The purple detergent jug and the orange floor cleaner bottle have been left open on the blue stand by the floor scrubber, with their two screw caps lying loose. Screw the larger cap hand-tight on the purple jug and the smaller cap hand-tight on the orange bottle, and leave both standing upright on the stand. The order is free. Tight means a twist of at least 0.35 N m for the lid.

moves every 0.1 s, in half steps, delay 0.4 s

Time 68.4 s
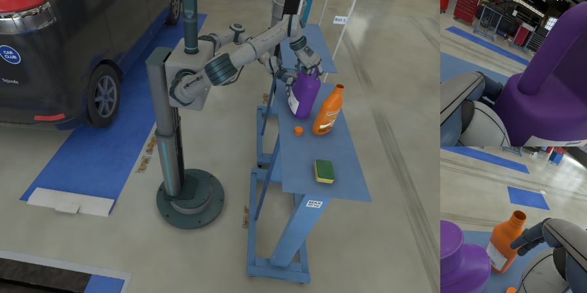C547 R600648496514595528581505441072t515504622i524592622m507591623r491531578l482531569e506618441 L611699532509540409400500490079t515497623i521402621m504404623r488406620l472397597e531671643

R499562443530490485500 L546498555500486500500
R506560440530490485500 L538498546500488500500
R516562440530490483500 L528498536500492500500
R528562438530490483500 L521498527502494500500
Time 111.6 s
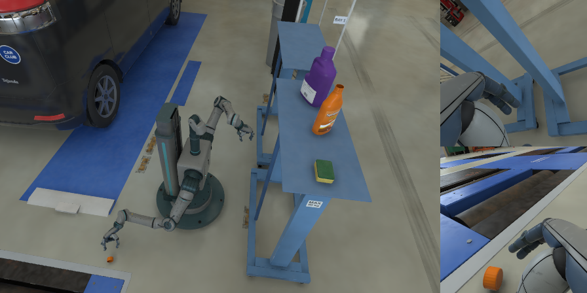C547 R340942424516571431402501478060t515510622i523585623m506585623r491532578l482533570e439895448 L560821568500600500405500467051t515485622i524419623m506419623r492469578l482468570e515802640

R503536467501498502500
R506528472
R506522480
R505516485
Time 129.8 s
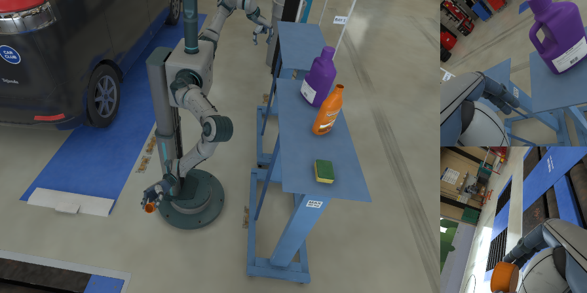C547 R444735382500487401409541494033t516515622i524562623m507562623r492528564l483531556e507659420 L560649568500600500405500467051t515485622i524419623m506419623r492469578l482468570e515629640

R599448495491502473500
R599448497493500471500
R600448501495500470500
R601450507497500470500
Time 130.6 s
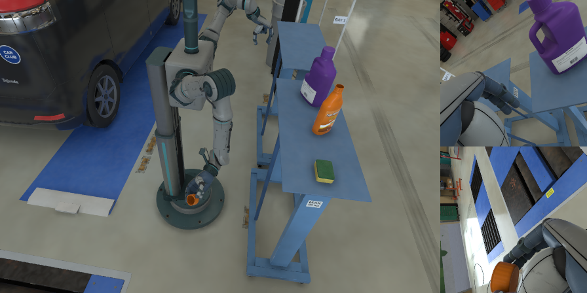C547 R486713380489478403432573491033t516515622i524562623m507562623r492528564l483531556e504623435 L560649568500600500405500467051t515485622i524419623m506419623r492469578l482468570e515629640

R598478542514502475500
R598482550516502475500
R593482555520500476500
R589482560523498478500e496496503
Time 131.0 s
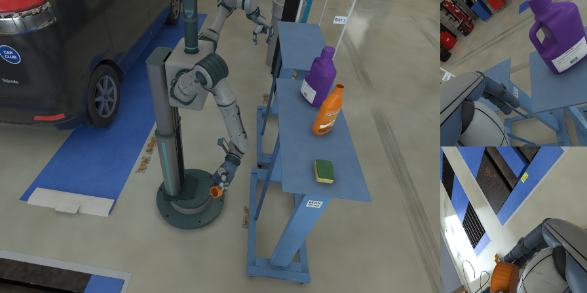C547 R508705384484483403451587493033t516515622i524562623m507562623r492528564l483531556e498615439 L560649568500600500405500467051t515485622i524419623m506419623r492469578l482468570e515629640

R586480565525498480500
R581478569527498481500
R575476572530496483500
R574474575532494482500
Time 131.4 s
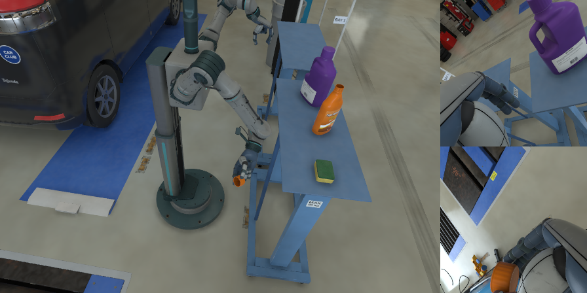C547 R529701395481499402468594505033t516515622i524562623m507562623r492528564l483531556e496614439 L560649568500600500405500467051t515485622i524419623m506419623r492469578l482468570e515629640

R567472574533492482500
R561470573533492482500
R557466572533490482500
R552468568532490482500
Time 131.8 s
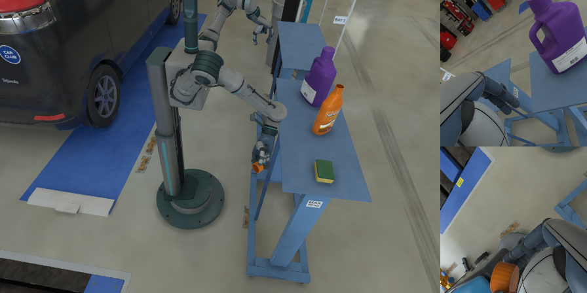C547 R547697410484521404481595524033t516515622i524562623m507562623r492528564l483531556e495613439 L560649568500600500405500467051t515485622i524419623m506419623r492469578l482468570e515629640

R550470567532488482500
R548472565532486482500
R547476563530484483500
R547482563529484481500
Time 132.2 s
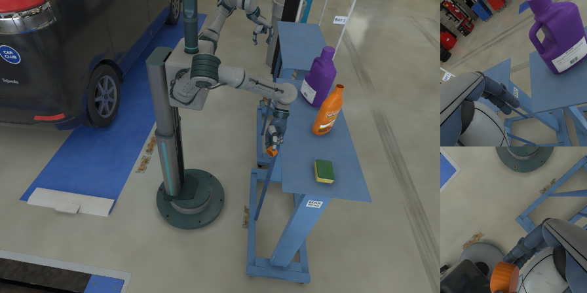C547 R560692425493543410491590543033t516515622i524562623m507562623r492528564l483531556e494615437 L560649568500600500405500467051t515485622i524419623m506419623r492469578l482468570e515629640

R547490563529484479500
R547498563527482477500
R548508565527482477500
R548516567527484477500
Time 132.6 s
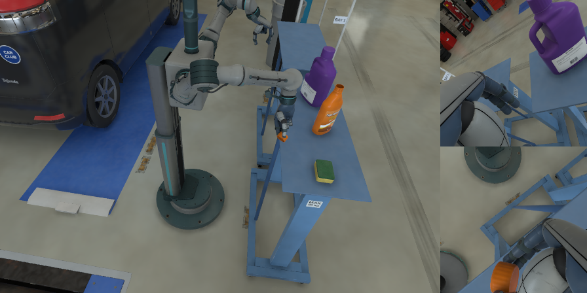C547 R573685442510564424497576564033t516515622i524562623m507562623r492528564l483531556e494617434 L560649568500600500405500467051t515485622i524419623m506419623r492469578l482468570e515629640

R547524571527484477500
R543534576529484477500e520530488
R540540578529486477500
R534544583529486477500
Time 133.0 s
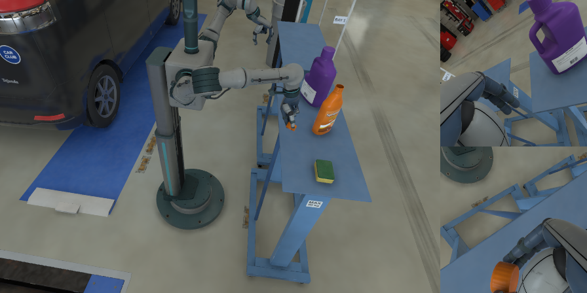C547 R582684455528574438498564576033t516515622i524562623m507562623r492528564l483531556e496622431 L560649568500600500405500467051t515485622i524419623m506419623r492469578l482468570e515629640

R529544586531486479500
R523544587533488480500
R514542585535490482500
R508538584535492482500
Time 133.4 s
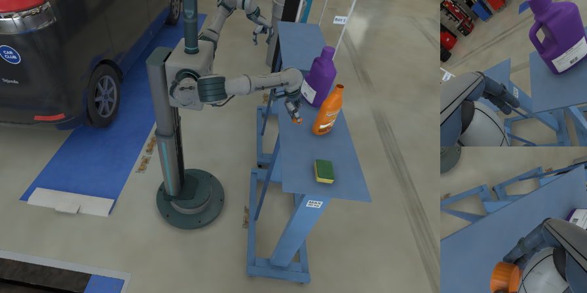C547 R593689471547578458499548588033t516515622i524562623m507562623r492528564l483531556e501627429 L560649568500600500405500467051t515485622i524419623m506419623r492469578l482468570e515629640

R502532573532492484500
R498526561527494489500
R498522545521496492500
R497518531515496493500
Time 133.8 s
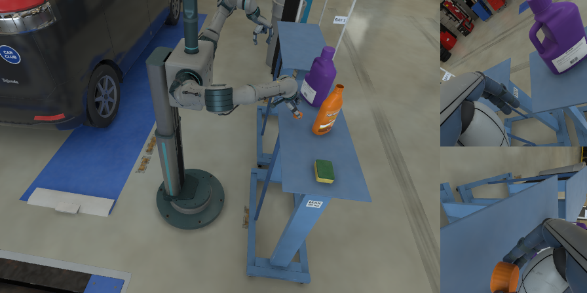C547 R599698491561577480496528596033t516515622i524562623m507562623r492528564l483531556e507636427 L560649568500600500405500467051t515485622i524419623m506419623r492469578l482468570e515629640

R496512515510498496500
hold
Rt499519495i499492498m498486494
hold
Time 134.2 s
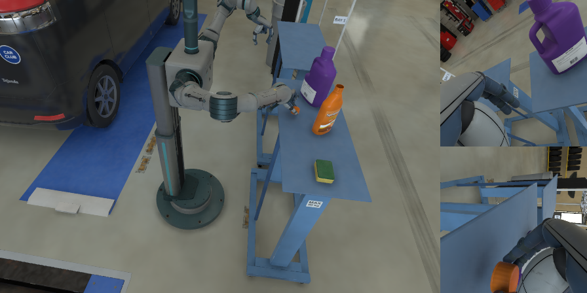C547 R601704507569572500494506600033t516515622i524562623m507562623r492528564l483531556e511642427 L560649568500600500405500467051t515485622i524419623m506419623r492469578l482468570e515629640

hold
R500506500m499487495
R500510500
R500512500
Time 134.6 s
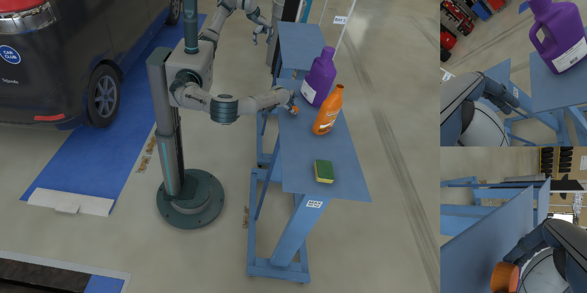C547 R600705509570571504493502600033t516515622i524562623m507562623r492528564l483531556e511644426 L560649568500600500405500467051t515485622i524419623m506419623r492469578l482468570e515629640

R500512500
R500510500
R500508500
R500508500
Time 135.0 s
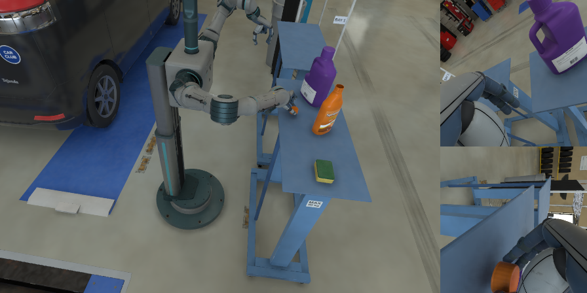C547 R600706509570571504493502600033t516515622i524562623m505562624r492528564l483531556e511645426 L560649568500600500405500467051t515485622i524419623m506419623r492469578l482468570e515629640

R500508500
R500506500
R500506500
R500500500
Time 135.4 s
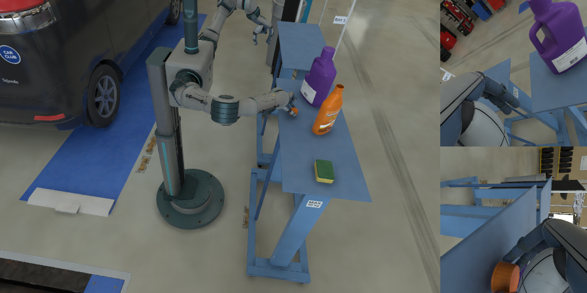C547 R600708509570571504493502600033t516515622i524563623m505562624r492528564l483531556e512645426 L560649568500600500405500467051t515485622i524419623m506419623r492469578l482468570e515629640

Rt498518495m501487494
hold
hold
hold
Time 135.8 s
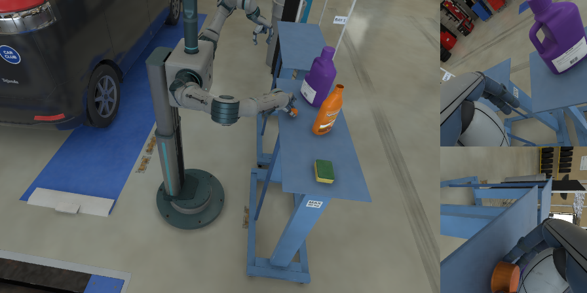C547 R600709509570571504493502600032t516515622i524562623m504562624r492528564l483531556e512646427 L559649568500600500405500467051t515485622i524419623m506419623r492469578l482468570e515629640

hold
Rt500513498i499494499m499489496
Rt500504500i500498500m500497499r500500499
Rt500499500i500501500m500501500r500499500
